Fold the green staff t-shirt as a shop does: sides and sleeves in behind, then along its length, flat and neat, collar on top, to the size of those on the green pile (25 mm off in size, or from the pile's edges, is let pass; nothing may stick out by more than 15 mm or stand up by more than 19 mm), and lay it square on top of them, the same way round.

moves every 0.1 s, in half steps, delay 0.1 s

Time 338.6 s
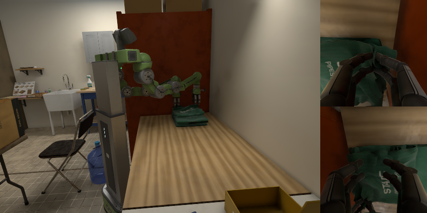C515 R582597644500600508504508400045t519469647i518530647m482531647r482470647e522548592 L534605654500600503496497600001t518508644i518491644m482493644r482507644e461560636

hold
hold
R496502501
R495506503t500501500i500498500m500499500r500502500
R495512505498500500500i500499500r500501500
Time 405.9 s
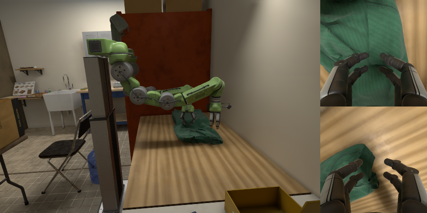C515 R579598495500600500461500408050t519467647i518533647m482532647r482467647e505555495 L547615555500600500404500528028t518522646i518478646m482479646r482521646e474556580

L498500502500498500500
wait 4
L498498500
hold
hold
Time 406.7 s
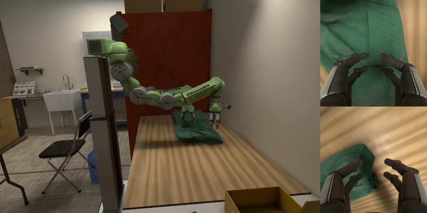C515 R580598495500600500461500408050t519467647i518533647m482533647r482467647e505555495 L547615555500600500404500528028t518522646i518478646m482478646r482522646e474556580

hold
L498504502
L498508502
L498516502
L500522502
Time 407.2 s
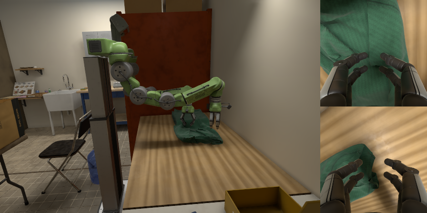C515 R580598495500600500461500408050t519467647i518533647m482533647r482467647e505555495 L547617555500600500404500528028t518522646i518478646m482478646r482522646e474557580

R498498502 L499526504
L499528504
L499528504
L499528504
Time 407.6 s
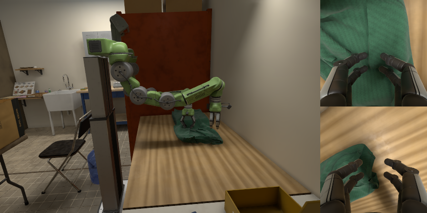C515 R580598495500600500461500408050t519467647i518533647m482533647r482467647e505555495 L547623555500600500404500528028t518522646i518478646m482478646r482522646e474559580

L501526504
L499526504
L499520504
L498512502
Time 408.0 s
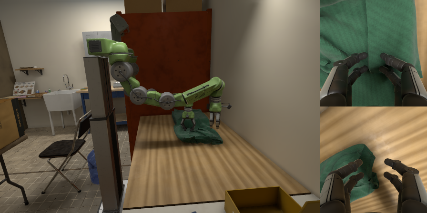C515 R580598495500600500461500408050t519467647i518533647m482533647r482467647e505555495 L548629556500600500404500528028t518522646i518478646m482478646r482522646e475561581

hold
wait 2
Lt500498500i500502500m500502500r500499500
Lt500497500i500506499m500506499r500494499
Lt500491497i500514495m500515495r500486495
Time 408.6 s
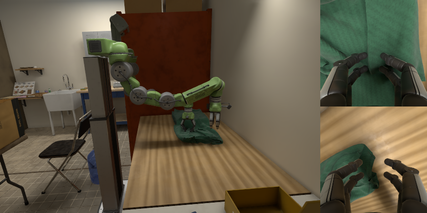C515 R580598495500600500461500408050t519467647i518533647m482533647r482467647e505555495 L548629556500600500404500528025t518521646i518480646m482480646r482521646e474562581

Lt500486495i500521492m500522492r500478492
Lm500517493r500482493
Lt500493498i500509497m500509497r500490497
Lt500497500i500502501m500506499r500494499
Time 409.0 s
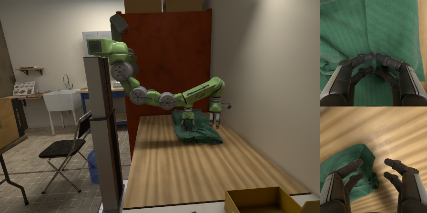C515 R580598495500600500461500408050t519467647i518533647m482533647r482467647e505555495 L548629556500600500404500528000t518511643i518495641m482492643r482508643e474562581

Lt500498500i500501501m500505499r500495499
Lt500496500i500503500m500507498r500493498
Li500504499
Lt500495499i500506498m500509497r500491497
Lt500494498i500508497m500510496r500490496
Lt500492497i500510496m500513495r500487495
Lt500490496i500512495m500515493r500485493
Lt500487495i500516493m500519491r500481491
Lt500485493i500519490m500522488r500478488
Lt500483491i500522487m500526486r500474486
Lt500480489i500525484m500529483r500472483
Li500526484r500471483
Lr500471482
Lm500530482
hold
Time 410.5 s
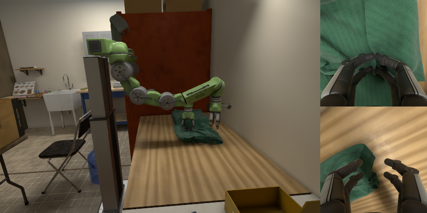C515 R580598495500600500461500408050t519467647i518533647m482533647r482467647e505555495 L548629556500600500404500528000t518509645i518495643m482493644r482507644e474562581

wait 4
L498494502
L496488501
L494480499
L492474498
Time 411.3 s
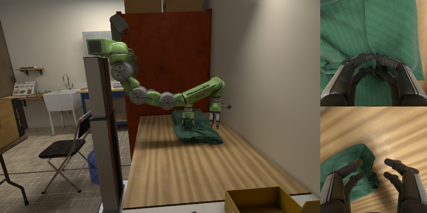C515 R580598495500600500461500408050t519467647i518533647m482533647r482467647e505555495 L547628556500600500404500528000t518509645i518495643m482493644r482507644e474561581

L492470498r500470482
L492468498
L490468498
L492470498
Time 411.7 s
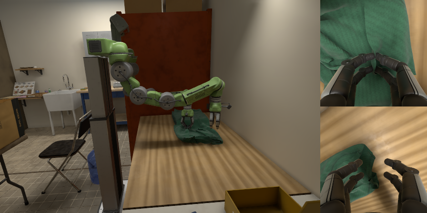C515 R580598495500600500461500408050t519467647i518533647m482533647r482467647e505555495 L546622555500600500404500528000t518509645i518495643m482493644r482507644e472559581

L494478501
L494486499
L496492499
hold
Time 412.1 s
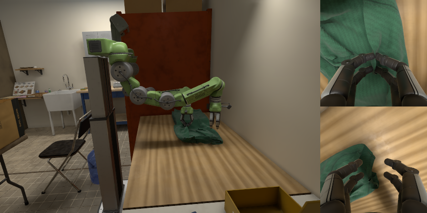C515 R580598495500600500461500408050t519467647i518533647m482533647r482467647e505555495 L545618555500600500404500528000t518509645i518495643m482493644r482507644e472558581

L498498502
hold
hold
R497498505t500501500 L496494501
R496500511500498500500i500499500m500499500r500501500 L494490501500500498500
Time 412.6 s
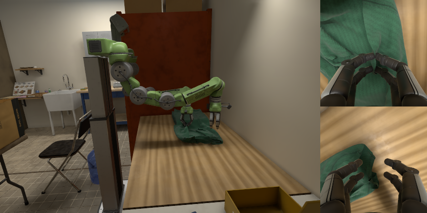C515 R580598495500600500461500408050t519467647i518533647m482533647r482467647e505555495 L545618555500600500404500528000t518509645i518495643m482493644r482507644e472557581

R494500519500494500500 L488484497501502496500
R492502529500490500500 L482478498501502494500
R489504541500488500500t500505499i500494499m500494499r500506499 L478470497500502492500
R488506548500486500500t500502500i500497500m500498500r500502500 L472464498500500490500
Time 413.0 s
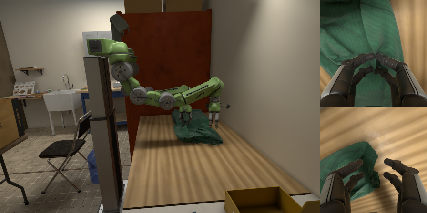C515 R579599501500600500466500406048t519468647i518532647m482532647r482469647e504556498 L542613554505600500404504529000t518509645i518495643m482493644r482507644e467557582

R486506554500484500500t500503499i500495499m500495499r500505499 L468462497500502490500
R485510558500484500500t500506499i500491498m500491498r500509498e495502513 L464462494500502490500e461508508
R485512558500482500500t500501500i500498500m500498500r500502500 L462468494501502488500e461518508
R486512556500482500500t500505500i500494499m500494499r500506499e497502516 L460474495503502488500e459522510
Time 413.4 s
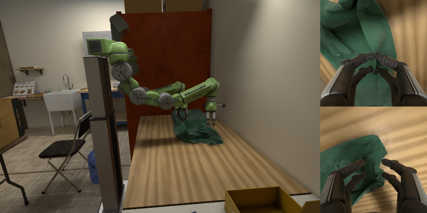C515 R576601512500600499478499402034t519474646i518524645m482524645r482476645e502557503 L536605553514599500405513530000t518509645i518496643m482492645r482507644e458559584

R486512556500482500500t500499501i500503501m500503501r500496501e497498514 L460482495503502488500e461524510
R486512554502480498500t500500501i500502501m500502501r500498501e497494514 L460486494501502488500e461526512
R485514552500478498500e494496511 L459494493501502488500t500480489e458524514
R485514550500476498500t500501500i500500501m500500501r500500501 L457498493503502488500
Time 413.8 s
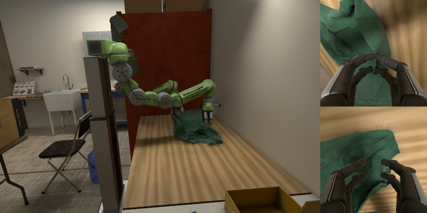C515 R574604525500600500495500400037t519473647i518526647m482526647r482473647e500557508 L527602552524597501408523531000t518509645i518496643m482492645r482507644e448564587

R485516552500476500500r500501500 L455502492503502488500
R483518550500476500500t500502500i500498500m500498500r500502500 L455504492501502488500
R486516548500476500500t500504499i500494498m500494498r500506498 L455504492501502488500
R484518546500476500500t500502500i500498500m500498500r500502500 L452502494501502486500
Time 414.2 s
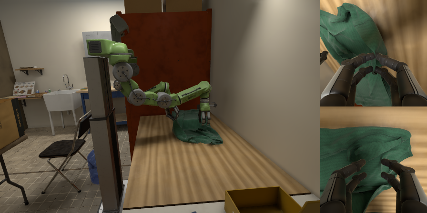C515 R571608534500600499510499400033t519475647i518524647m482524647r482475646e499557513 L519603551532595501410530533000t518509645i518496643m482492645r482507644e438567592

R485518542502478500500t500503499i500495499m500495499r500504499 L454504494501502488500
R486516536502480498500t500499501i500501501m500501501r500499501 L457504493503502488500
R490512528500484498500t500500501 L465506492502502490500
R491512523500488500500 L471506494501500494500
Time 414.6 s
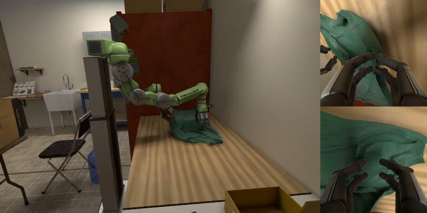C515 R569611542500600500524500403030t519476647i518522647m482522647r482477646e497559516 L510604550540592501414537534000t518508645i518496643m482492645r482507644e431568599

R493508515500492500500i500501500 L480502498501500496500
R494504509502494500500 L486502497
Rt500500499 Le497510503
hold
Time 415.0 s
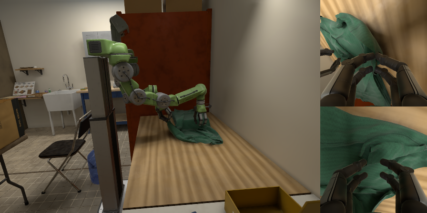C515 R568613545500600500529500404030t519477647i518523647m482523647r482477647e497559517 L508605549542591502415539535000t518508645i518496643m482492645r482507644e429569601

hold
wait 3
R500498498
L498498498
hold
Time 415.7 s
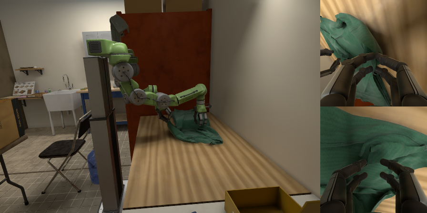C515 R569613544500600500529500404030t519477646i518523647m482523647r482477647e497559517 L508604549542591502414539535000t518508645i518496643m482492645r482507644e429569601

L498500498498500498500
hold
hold
hold
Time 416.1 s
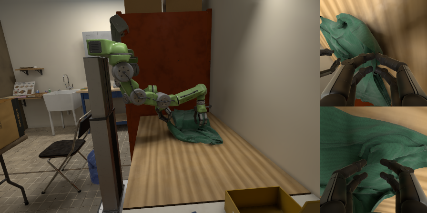C515 R569613544500600500529500404030t519477646i518523647m482523647r482477647e497559517 L508605549543590501415540534000t518508645i518496643m482492645r482507644e429569601

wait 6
L498498500
hold
R498498498500502498500
R500498498500506498500t500501500m500499500r500501500
R502500498500510500500
R504500499500514500500i500498499m500498499r500502499
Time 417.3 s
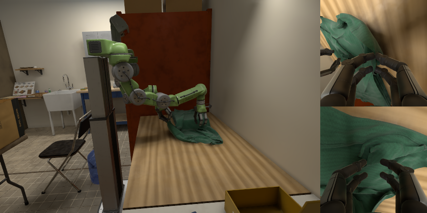C515 R569613544500600500526500403030t519477646i518523647m482523647r482477647e497559517 L508604549543590501415540534000t518508645i518496643m482492645r482507644e429569601

R506500499500520500500t500504499i500493498m500493498r500507498
R508500500500524500500t500499500i500499500m500499500r500501500
R510502500500528500500t500503499i500495499m500495499r500505499
R510502500500532500500t500499501i500502501m500501501r500498501
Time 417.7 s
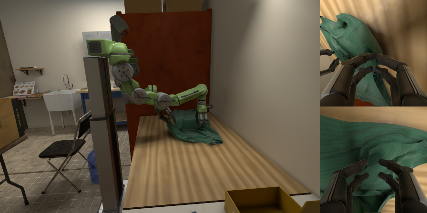C515 R571613544500600500511500401025t519479646i518520646m482519646r482481646e499558517 L508604549543590501415540534000t518508645i518496643m482492645r482507644e429569601

R510504500500534500500t500503500i500496499m500496499r500504499
R511504498500534498500t500501501i500501501m500502501r500499501
R511506498500534498500t500502499i500496499m500496499r500504499
R508506500500534500500t500500501i500501501m500502501r500499501
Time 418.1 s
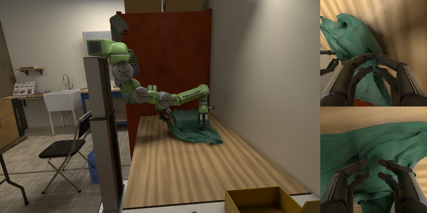C515 R574614544500600500487500401022t519481646i518518646m482518646r482482646e501558517 L508604549543590501415540534000t518508645i518496643m482492645r482507644e429569601

R508506500500534500500
R508508500500534500500t500499500i500501500m500500501r500499500
R508508500500534498500t500501500i500500501m500500501r500500501
R506510499500534498500t500502500i500499500m500498500r500502500
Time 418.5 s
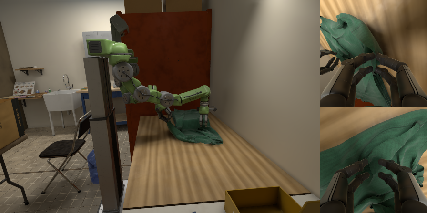C515 R576616544500600500462500407022t519480647i518518646m482518647r482482646e504557518 L508604549543590501415540534000t518508645i518496643m482492645r482507644e429569601

R504510499500534500500t500506498i500494498m500493497r500507498
R505512497500532500500t500501500i500499500m500499500r500501500
R506512499500530500500m500501500
R504516499500526498500t500498501r500497501
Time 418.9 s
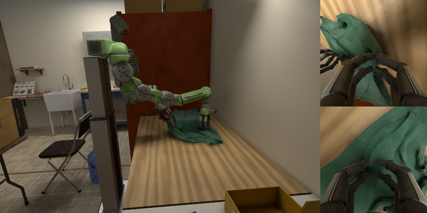C515 R578619544499600500439500421017t519483646i518516646m482515646r482485646e505556518 L508604549543590501415540534000t518508645i518496643m482492645r482507644e429569601

R504520499500522498500
R502526498500520500500
R502524500500516500500
R500522500500514498500
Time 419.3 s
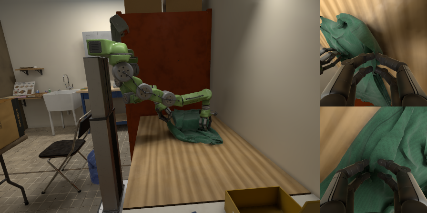C515 R579624544500600500429500430018t519483646i518517646m482517646r482483646e506556518 L508604549543590501415540534000t518508645i518496643m482492645r482507644e429569601

R500518500500512498500
R500516498500508500500
R500508498500506500500
R498504500
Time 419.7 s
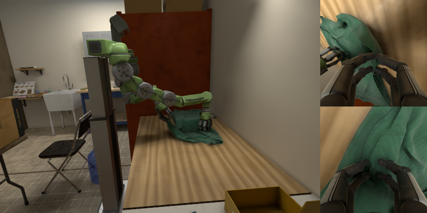C515 R579628544499600500424499435018t519483646i518517646m482517646r482483646e507556519 L508604549543590501415540534000t518508645i518496643m482492645r482507644e429569601

R498500500
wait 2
Rt500502500i500499500m500498500r500501500
Rt500504499i500494498m500494498r500506498
R498500500t500508497i500488496m500488496r500512496
